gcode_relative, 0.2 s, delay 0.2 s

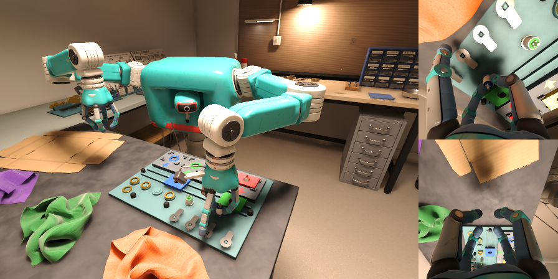R 446 -123 952, 1 -1 -100, -58 82 -1, 32, tips 0 -23 123, 23 0 123, 0 23 123, -23 0 123. L 560 312 844, 1 -1 -100, -16 -99 0, 10, tips 0 12 123, 80 0 120, 0 -12 123, -81 0 120. Base. Camera 919 432 1221, -83 -33 -46, -36 93 -3

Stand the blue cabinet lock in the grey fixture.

T1 G91 G1 X0.0 Y0.0 Z0.0 A0.0 B0.0 C0.0 S32.8
T2 G91 G1 X-15.7 Y-19.6 Z2.6 A0.0 B0.0 C0.0 S0.0
T2 M100 (index) -1.7 0.0 0.1
